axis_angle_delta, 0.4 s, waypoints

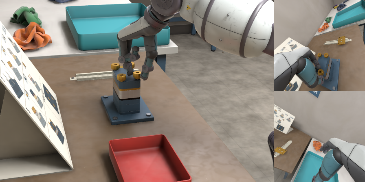R 545 -429 445, 0 0 -100, 100 0 0, 119, tips 21 -14 152, 30 130 154, 6 130 155. L 683 200 136, 0 1 -100, -74 67 0, 14, tips 20 -32 153, 24 -80 154, 9 -54 81. Camera 837 1342 585, -12 -91 -40, -99 13 1

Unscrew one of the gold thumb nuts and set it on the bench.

right position: 0.0 0.0 0.0
left position: 0.0 -0.2 0.0; rotation: 0.00 0.01 -1.00 41.8; gripper: 1.5; thumb: 0.1 0.0 0.0; index: -0.1 -0.2 0.0; middle: 0.0 0.0 1.0
